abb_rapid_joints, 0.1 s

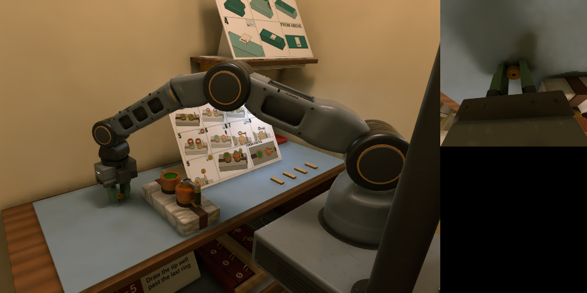R joints -33 63 58 0 59 -153, 563 332 874, 0 0 -100, 11 -99 0, 23. Torso joints 528. Base. Camera -129 553 1291, 71 -60 -36, -64 -77 3
MoveAbsJ [-33.3,62.9,57.8,0.2,59.3,-153.3], vmax, fine, tool0;
g_MoveTo 23.3;
Set_torso [528.0];
Set_base [0.0,0.0,0.0];

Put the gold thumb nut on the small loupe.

MoveAbsJ [-33.3,62.5,57.8,0.2,59.6,-153.3], vmax, fine, tool0;
g_MoveTo 12.3;
Set_base [0.1,0.0,0.0];
